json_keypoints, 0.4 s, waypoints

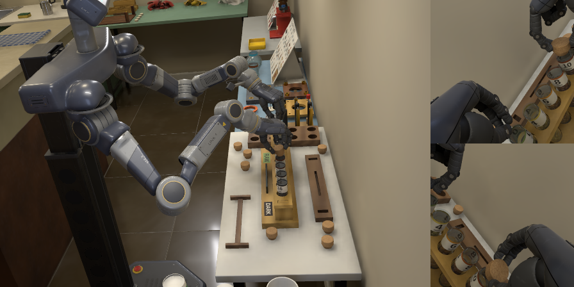R 585 -36 170, 21 8 -97, 90 38 22, 25, tips 15 27 124, 24 67 125, 6 67 125, -10 43 56, -22 42 51. L 587 153 170, 19 -12 -97, -84 50 -23, 0, tips 16 -43 123, 23 -55 125, 6 -51 125, -10 -41 61, -22 -40 55. Base. Camera 553 -1297 929, -11 86 -50, 99 7 -11
{"right": {"points": [560.7, -45.9, 286.9, 565.1, -44.6, 164.9, 605.9, -27.3, 175.0], "thumb": [15.2, 26.5, 124.3], "index": [24.2, 66.7, 125.3], "middle": [6.1, 67.1, 125.1], "ring": [-9.7, 42.6, 55.9], "little": [-21.8, 41.8, 51.1]}, "left": {"points": [563.6, 167.4, 286.8, 578.1, 157.7, 167.7, 594.9, 147.8, 172.2], "thumb": [15.8, -43.3, 123.2], "index": [23.0, -55.4, 124.7], "middle": [5.8, -51.2, 125.2], "ring": [-9.7, -41.2, 60.7], "little": [-21.5, -40.4, 54.7]}, "base": [0.0, 0.0, 0.000]}

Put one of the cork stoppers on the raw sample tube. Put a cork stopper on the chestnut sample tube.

{"right": {"points": [563.2, -52.0, 280.4, 573.0, -42.5, 160.2, 600.3, -30.9, 167.2], "thumb": [17.0, 43.3, 119.5], "index": [22.7, 57.2, 122.6], "middle": [5.9, 59.1, 122.3], "ring": [-9.8, 42.9, 55.7], "little": [-21.5, 41.8, 51.3]}, "left": {"points": [631.2, 171.2, 256.8, 642.5, 187.2, 134.9, 684.0, 148.4, 147.5], "thumb": [14.8, -15.7, 124.3], "index": [24.2, -78.4, 124.9], "middle": [6.0, -73.0, 124.9], "ring": [-9.7, -40.2, 65.9], "little": [-21.5, -40.4, 56.7]}}
